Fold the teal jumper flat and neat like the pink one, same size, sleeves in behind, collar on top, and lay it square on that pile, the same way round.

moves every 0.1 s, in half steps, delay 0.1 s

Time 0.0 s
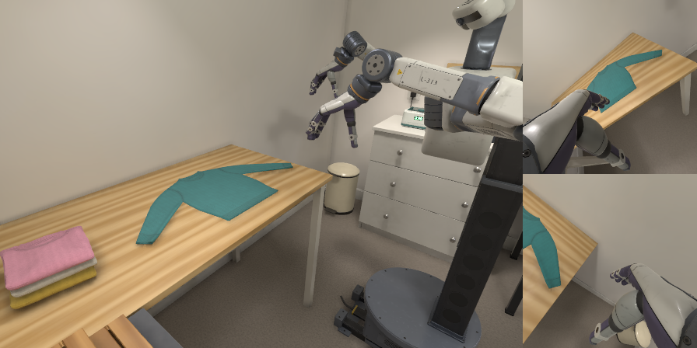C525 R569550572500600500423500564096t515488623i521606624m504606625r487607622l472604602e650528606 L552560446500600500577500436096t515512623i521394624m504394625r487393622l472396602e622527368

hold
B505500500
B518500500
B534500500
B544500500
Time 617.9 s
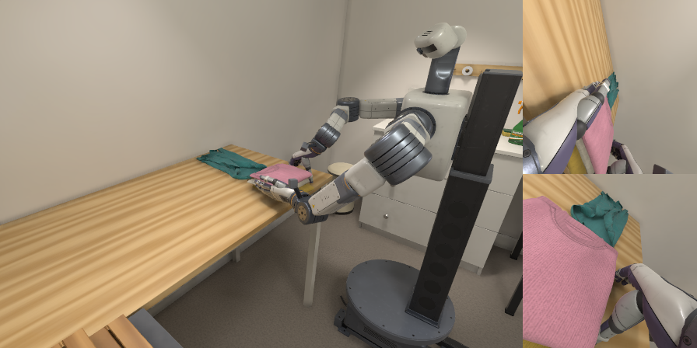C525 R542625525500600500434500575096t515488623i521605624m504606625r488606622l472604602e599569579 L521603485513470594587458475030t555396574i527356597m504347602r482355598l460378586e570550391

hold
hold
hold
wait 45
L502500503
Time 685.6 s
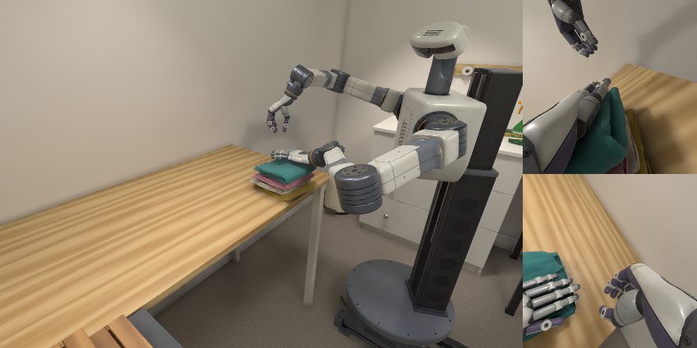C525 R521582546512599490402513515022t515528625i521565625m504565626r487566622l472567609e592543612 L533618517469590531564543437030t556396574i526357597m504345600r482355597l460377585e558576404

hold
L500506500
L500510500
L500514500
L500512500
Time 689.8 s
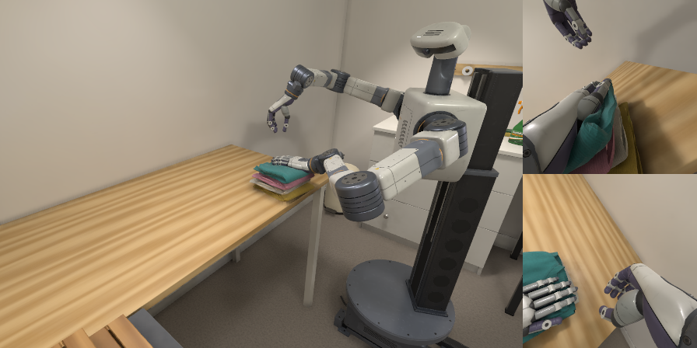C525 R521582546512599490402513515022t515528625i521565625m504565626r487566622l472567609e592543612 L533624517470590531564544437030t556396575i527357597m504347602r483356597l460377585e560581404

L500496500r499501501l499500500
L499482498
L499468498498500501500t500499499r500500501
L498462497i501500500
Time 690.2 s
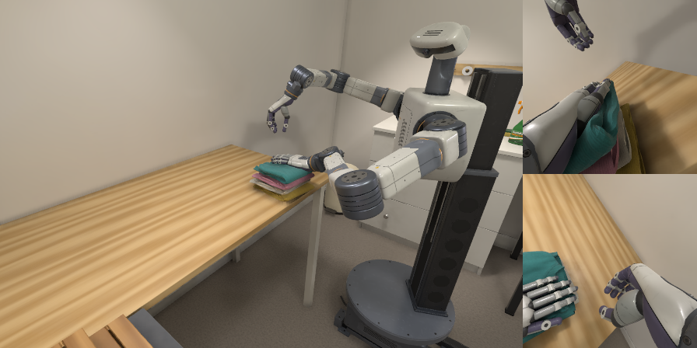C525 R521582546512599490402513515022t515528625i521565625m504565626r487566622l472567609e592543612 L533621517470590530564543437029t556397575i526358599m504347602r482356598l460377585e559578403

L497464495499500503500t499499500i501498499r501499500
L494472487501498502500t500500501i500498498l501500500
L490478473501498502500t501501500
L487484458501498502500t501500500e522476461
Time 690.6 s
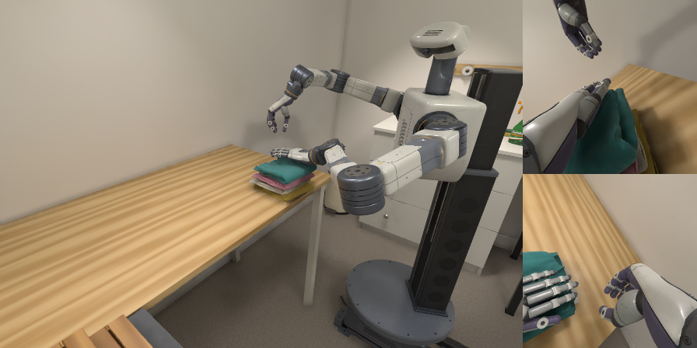C525 R521582546512599490402513515022t515528625i521565625m504565626r487566622l472567609e592543612 L532614514468590530564544437030t556396574i527357597m504347602r483355598l460377585e560575400

L487488451501498502500t499500500
L489494450501498502500
L489504454501498502500t499500500
L491514461503498501500
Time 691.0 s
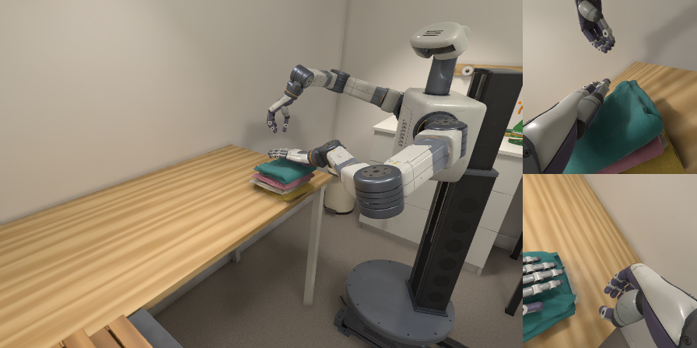C525 R521582546512599490402513515022t515528625i521565625m504565626r487566622l472567609e592543612 L529613504467589531564545439030t555396574i526356597m504347602r483355598l461377585e567572391

L491524465
L493526471501500502500
L496526479
L497518488
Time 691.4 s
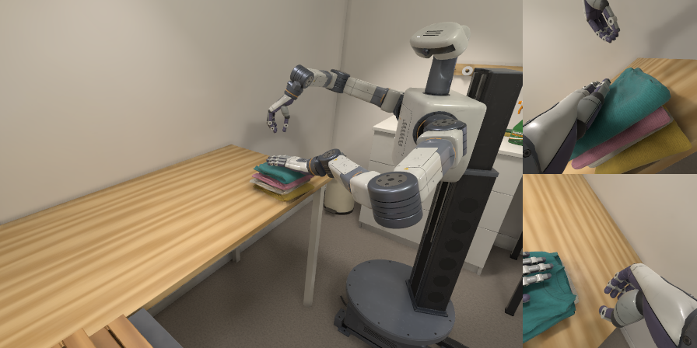C525 R521582546512599490402513515022t515528625i521565625m504565626r487566622l472567609e592543612 L528618497466588532564547439030t555396574i526356597m504347602r483355598l461377585e573574385

L498510494500498500500
hold
L500500500
hold
hold
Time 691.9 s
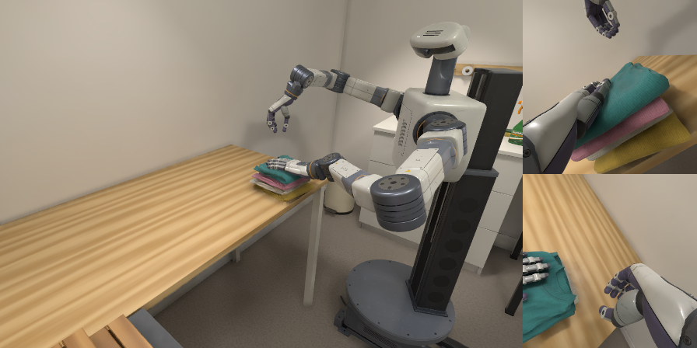C525 R521582546512599490402513515022t515528625i521565625m504565626r487566622l472567609e592543612 L528619496465588531565547440030t556396574i526356597m504347602r483355598l461377585e573574385

L500504500
L500508500
L500512500
L500514500
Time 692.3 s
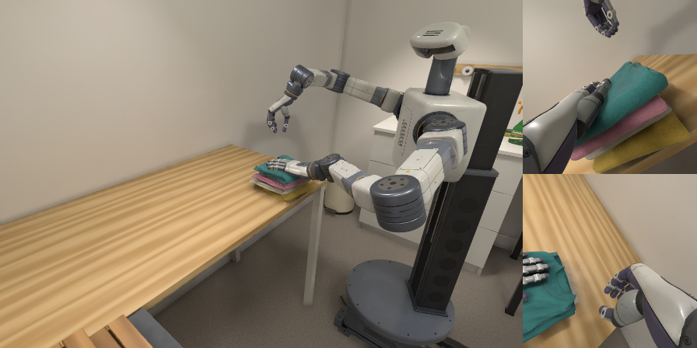C525 R521582546512599490402513515022t515528625i521565625m504565626r487566622l472567609e592543612 L528620496465588531565547440030t556396574i526356597m504347602r483355598l461377585e573575385

L500516500
L500516500
L500516500
L500514500500500500500
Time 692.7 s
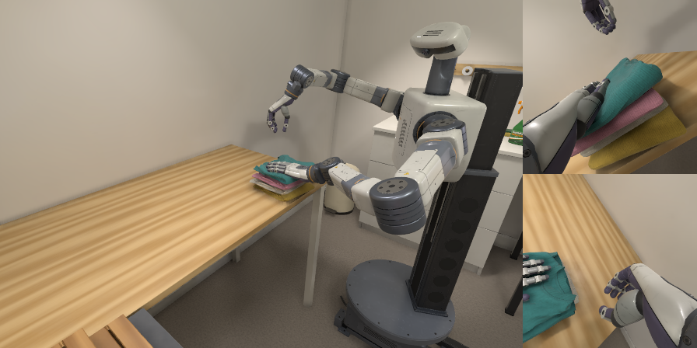C525 R521582546512599490402513515022t515528625i521565625m504565626r487566622l472567609e592543612 L528623497465588532565547440030t555396574i526356597m504347602r483355598l461377585e573576385

L500514500l499500501
L499516498
L499518498r499500500
hold
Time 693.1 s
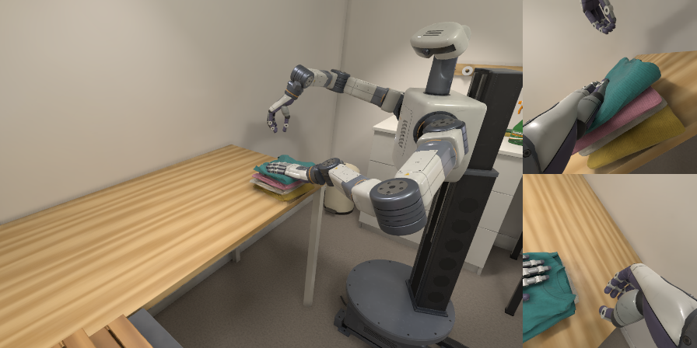C525 R521582546512599490402513515022t515528625i521565625m504565626r487566622l472567609e592543612 L528623497465588532565547440029t555396573i526356597m504347602r482355597l460377585e574577385

Lt501501501l500501500
L499518498r500501500
L499520498t501501502l500501500
Lt500501502
Lt499501502
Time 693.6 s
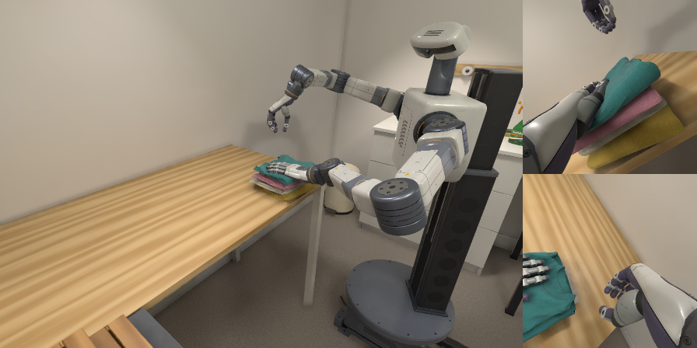C525 R521582546512599490402513515022t515528625i521565625m504565626r487566622l472567609e592543612 L528623497466588532565547440029t555396574i526356597m504347602r482355597l460377584e574577385

hold
L497520499l500501501
Lt499501502
Ll500501502
Lt499501502
Lt498500501r501500501l500500501
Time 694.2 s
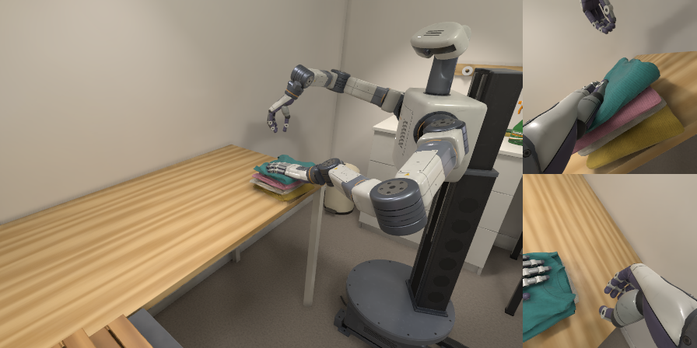C525 R521582546511599490402513515022t515528625i521565625m504565626r487566622l472567609e592543612 L528623497466588533565547440029t553396574i526356597m504347602r482355597l460378585e574577385

hold
Ll501500501
hold
hold
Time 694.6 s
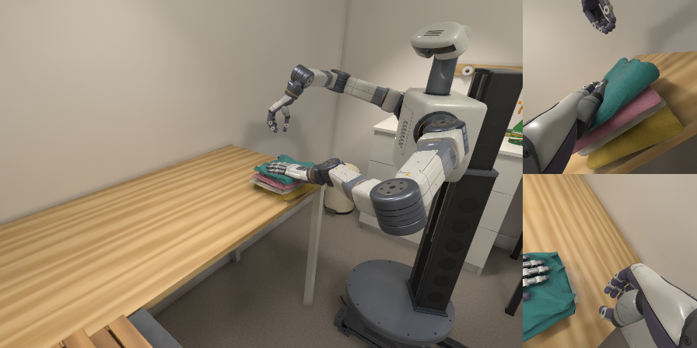C525 R521582546511599490402513515022t515528625i521565625m504565626r487566622l472567609e592543612 L528623497466588533564547440029t552395574i526356597m504347602r483355598l460377585e574577385

Ll500499499
hold
Lr499500500l499499498
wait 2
Lr500501500l500500499
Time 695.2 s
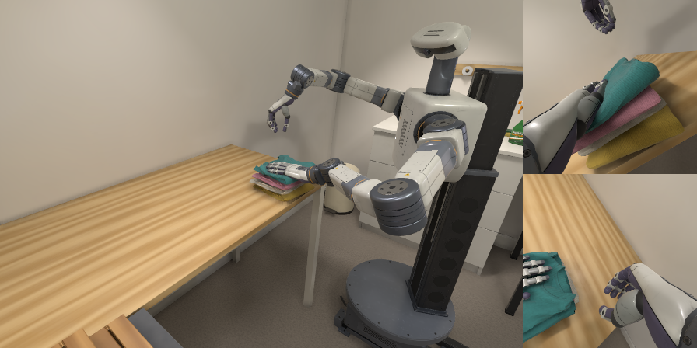C525 R521582546511599490402513515022t515528625i521565625m504565626r487566622l472567609e592543612 L528623497466588533564547440029t551395574i526356597m504347602r482355597l460377585e574577385

hold
Ll500500498
Ll499499497
Lr500499500l499498495
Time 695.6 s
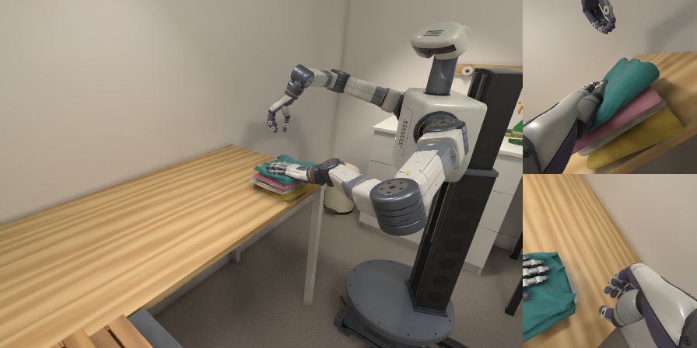C525 R521582546511599490402513515022t515528625i521565625m504565626r487566622l472567609e592543612 L528623497466588532564547440029t551395574i526356597m504347602r482356597l460378587e574577385

Ll499497494
Ll499496493
Ll499496492
Lr500501501l499496491
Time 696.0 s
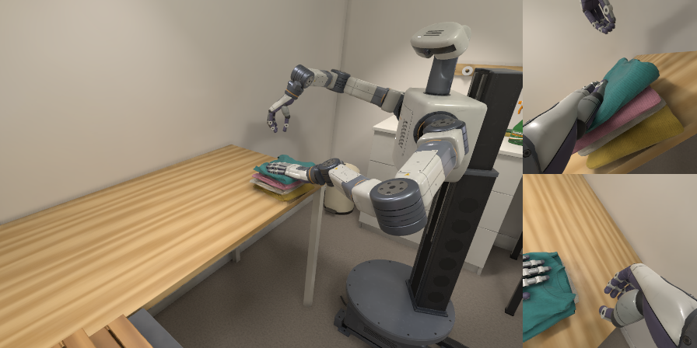C525 R521582546511599490402513515022t515528625i521565625m504565626r487566622l472567609e592543612 L528623497466588533564547440029t551395574i526356597m504347602r482354597l459375583e574577385

Ll499496492
hold
Lr501501500l501502503
Ll501504507
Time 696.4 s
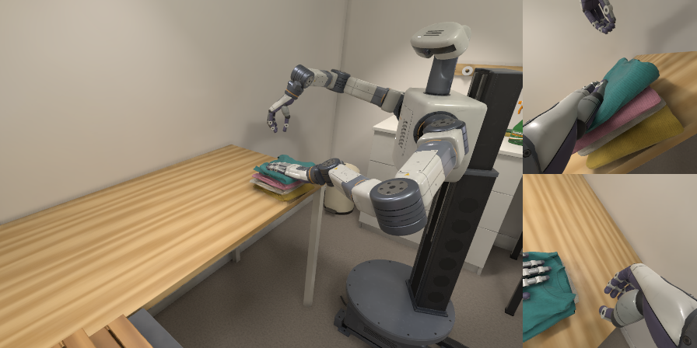C525 R521582546511599490402513515022t515528625i521565625m504565626r487566622l472567609e592543612 L528623497466588533564547440029t551395574i526356597m504347602r482355598l459372576e573577385

Ll501504507
hold
Ll501503504
Lr499500501l501503504
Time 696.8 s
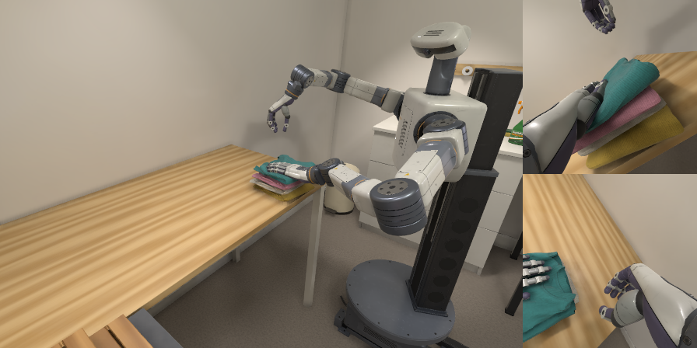C525 R521582546511599490402513515022t515528625i521565625m504565626r487566622l472567609e592543612 L528623497466588533564547440029t551395574i526356597m504347602r483356597l460376583e573577385

hold
Lr499500500
hold
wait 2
Ll500500501
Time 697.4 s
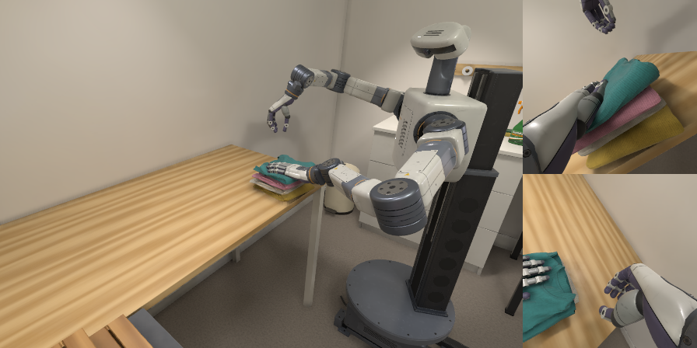C525 R521582546511599490402513515022t515528625i521565625m504565626r487566622l472567609e592543612 L528623497466588533564547440029t551395574i526356597m504347602r482355597l460378586e573577385

hold
hold
Ll500500499
L496512498l499499499
L496500498
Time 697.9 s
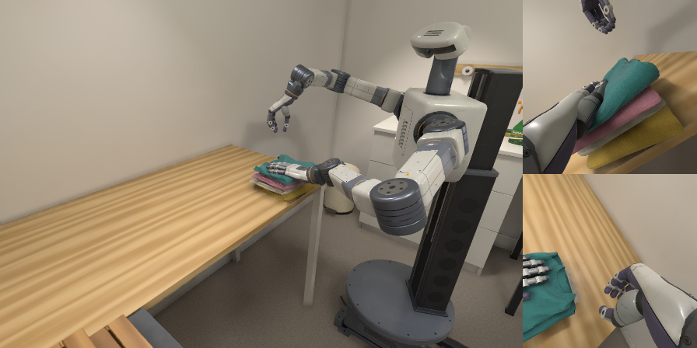C525 R521582546511599490402513515022t515528625i521565625m504565626r487566622l472567609e592543612 L528623497466588532564547440029t551395574i526356597m504347602r482355597l460377586e574577385

L497482499
L496462498499498503500l500499498
L494446494
L492436484500492500500t501500500
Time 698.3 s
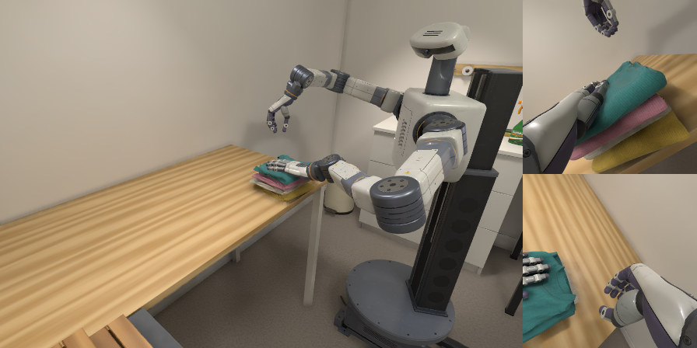C525 R521582546512599490402513515022t515528625i521565625m504565626r487566622l472567609e592543612 L527617496465588531565547440029t551396575i526356597m504347602r482355597l460377585e574573385

L488436472499488498500t503500499l500499499
L482440462497488499500t504500499
L480446456497488499500
L478454452499488498500l500499498e526464478
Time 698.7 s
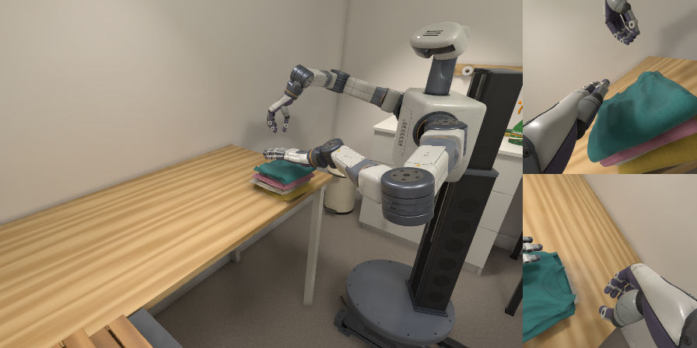C525 R521582546512599490402513515022t515528625i521565625m504565626r487566622l472567609e592543612 L524604489463589528570546445029t555396574i526356597m504347602r482355597l460377585e577566380

L477460451499488498500t501500500e529472476
L476468449498488497500e529482478
L479478454498490497500t499500500l500499499
L482486462499494498500t497499500
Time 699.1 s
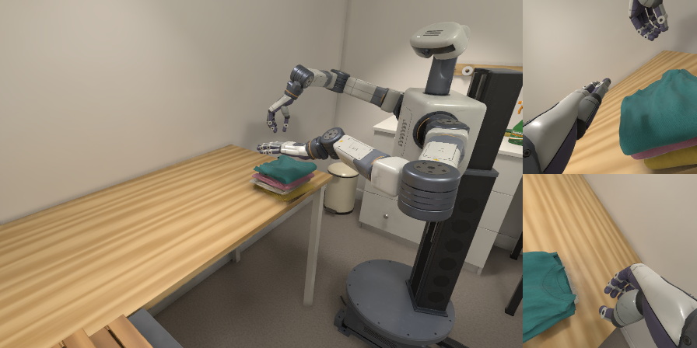C525 R521582546512599490402513515022t515528625i521565625m504565626r487566622l472567609e592543612 L519596478463590523575544451030t557396574i526356597m504347602r482355597l460378587e584562376

L485492474500496500500l500498498
L492496488t499500500l500498498
Lt501501500
hold
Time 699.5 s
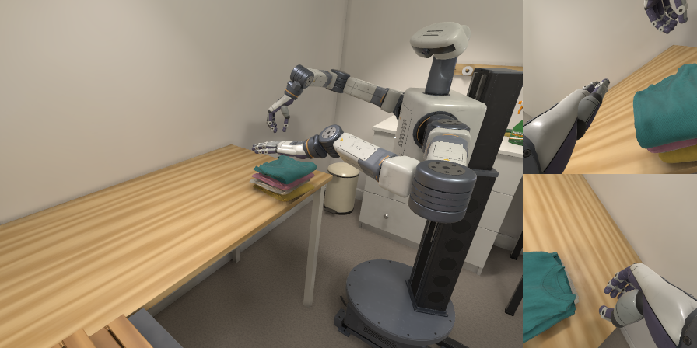C525 R521582546512599490402513515022t515528625i521565625m504565626r487566622l472567609e592543612 L517594474462590522577544453029t554396574i526356597m504347602r482355597l460376584e586561374

hold
Lt501500500l500501501
hold
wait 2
R513502501499506503500t500490500i500510500m500511500r500510500l500511500 L499496491499492498500
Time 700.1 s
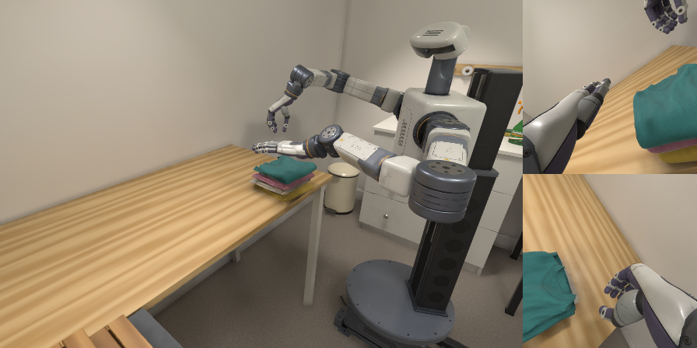C525 R521582546512599490402513515022t515528625i521565625m504565626r487566622l472567609e592543612 L517594474462590522576544453030t556396574i526356597m504347602r482355597l460377585e586561374

R527504504498512504500t500478500i500522500m500518500r500518500l500522500 L497488481497484495500
R540508507499518506500t500468500i500532500m500532500r500527500l499528497 L495480470498478494500
R548512504500524507500t500471499i500530499m500527501r500525500l500521495 L495476463497474492500
R551518497498528508500t500480497m500522499r500519499l501512495 L496476457496468491500
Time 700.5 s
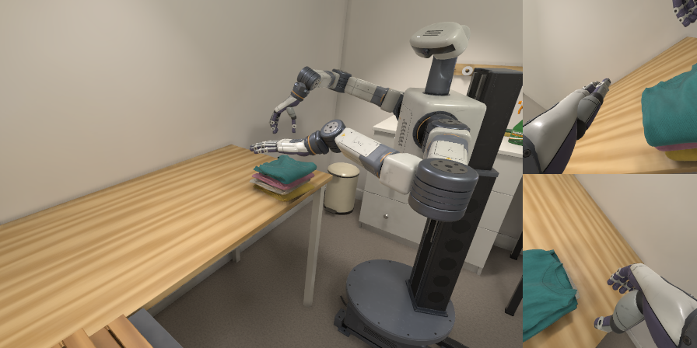C525 R529584547506599488404509527086t515497625i521598626m504596627r487593622l471596607e595542615 L516591468464592515585539464030t556396574i526356597m504347602r482355597l460377585e586560374

R553524489498530508500t500491498r500511499l501508496 L499476455496466491500
R551530479496532508500r500508499l500505497 L502478456498466489500
R548532468494534509500 L505480456498466489500
R549538458492534510500 L509482456498468489500
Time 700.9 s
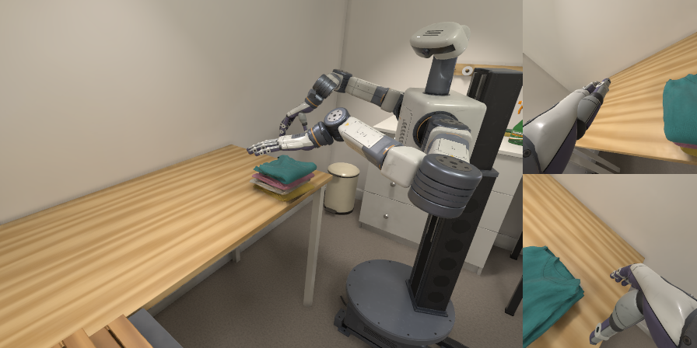C525 R539589542495599485413504549096t515488623i521606624m504606625r487607621l472602603e595543615 L517586458468595505594532487030t556396574i526356597m504347602r482355597l460377585e586558374

R549544451492534510500 L512484456498468487500
R545550451492534510500 L515484457498468487500
R538552456491534511500e457508447 L518484459499468488500
R526554466492530510500e464498445 L522484464499468488500
